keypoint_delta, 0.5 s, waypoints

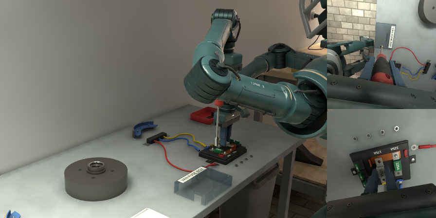R 240 600 1457, 0 100 0, -63 0 -78, 17. L 171 341 1199, 0 100 0, -69 0 73, 34. Base. Camera 652, 1 31 95, 100 -2 0

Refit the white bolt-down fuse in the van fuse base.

R501513500495501495503501505 L500499500523501475477501524 B500500500
